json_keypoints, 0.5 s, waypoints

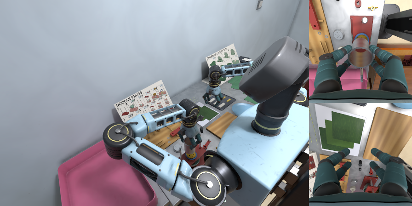R 443 -299 176, 0 0 -100, -98 -22 0, 46, tips 18 -31 131, 19 31 131, -19 31 131, -19 -31 131. L 305 54 203, 0 1 -100, -100 0 0, 37, tips 20 26 130, 19 -27 131, -19 -28 131, -19 29 131. Base. Camera -33 374 832, 71 -36 -61, -56 -81 -17
{"right": {"points": [442.7, -299.1, 296.2, 475.2, -291.6, 176.3, 410.5, -306.0, 176.1], "thumb": [18.4, -31.3, 131.0], "index": [18.6, 31.2, 131.1], "middle": [-18.6, 30.9, 131.1], "ring": [-18.6, -31.2, 130.8]}, "left": {"points": [304.4, 52.9, 323.3, 276.2, 54.3, 203.3, 333.0, 54.5, 203.3], "thumb": [19.6, 26.5, 130.0], "index": [18.6, -26.6, 130.7], "middle": [-18.6, -27.9, 130.6], "ring": [-18.6, 28.5, 130.6]}, "base": [0.0, 0.0, 0.000]}

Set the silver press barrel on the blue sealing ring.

{"right": {"points": [442.3, -298.9, 296.2, 474.9, -291.5, 176.2, 409.9, -306.0, 176.1], "thumb": [18.2, -31.7, 130.5], "index": [18.6, 31.6, 131.2], "middle": [-18.6, 30.8, 131.2], "ring": [-18.6, -30.9, 130.8]}, "left": {"points": [301.5, 50.3, 288.4, 280.7, 51.0, 168.3, 323.0, 51.1, 168.4], "thumb": [18.7, 2.4, 121.1], "index": [19.6, 11.3, 111.7], "middle": [-17.6, 10.1, 112.6], "ring": [-17.6, -10.5, 112.6]}, "base": [0.1, -0.1, 0.000]}
